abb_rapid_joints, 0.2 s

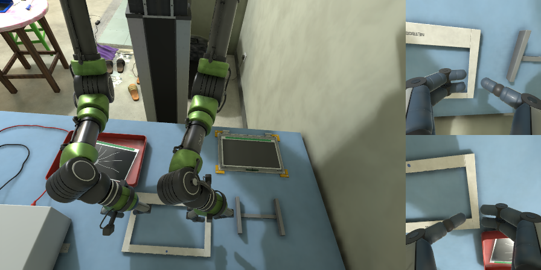R joints -5 18 86 40 -91 110, 586 -103 60, 0 2 -100, -16 -99 -2, 22, tips 0 -20 129, 12 19 130, -12 19 131. L joints -19 27 71 -46 -102 -89, 619 134 60, 2 9 -100, 16 98 9, 23, tips 0 21 130, 12 -19 130, -12 -19 131. Torso joints 661. Base. Camera 783 37 712, -58 14 -80, 11 99 9
T_ROB_R: MoveAbsJ [-5.2,18.0,85.9,39.6,-91.5,109.8], vmax, fine, tool0;
T_ROB_R: g_MoveTo 22.5;
T_ROB_R: Set_thumb [0.0,-20.4,129.1];
T_ROB_R: Set_index [11.5,19.1,130.3];
T_ROB_R: Set_middle [-11.5,19.3,130.5];
T_ROB_L: MoveAbsJ [-18.7,27.2,70.8,-45.7,-101.9,-89.0], vmax, fine, tool0;
T_ROB_L: g_MoveTo 22.8;
T_ROB_L: Set_thumb [0.0,20.6,129.8];
T_ROB_L: Set_index [11.5,-19.2,130.4];
T_ROB_L: Set_middle [-11.5,-19.4,130.6];
Set_torso [660.9];
Set_base [0.0,0.0,0.0];

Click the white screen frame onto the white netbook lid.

T_ROB_R: MoveAbsJ [-5.2,18.0,85.8,39.6,-91.3,109.7], vmax, fine, tool0;
T_ROB_R: g_MoveTo 22.6;
T_ROB_R: Set_thumb [0.0,-20.7,129.0];
T_ROB_R: Set_index [11.5,19.4,130.4];
T_ROB_R: Set_middle [-11.5,19.2,130.1];
T_ROB_L: MoveAbsJ [-18.6,27.2,70.6,-45.7,-101.7,-88.9], vmax, fine, tool0;
T_ROB_L: g_MoveTo 22.6;
T_ROB_L: Set_thumb [0.0,20.7,129.7];
T_ROB_L: Set_index [11.5,-19.3,130.4];
T_ROB_L: Set_middle [-11.5,-19.5,130.5];
Set_base [-0.1,0.2,0.0];
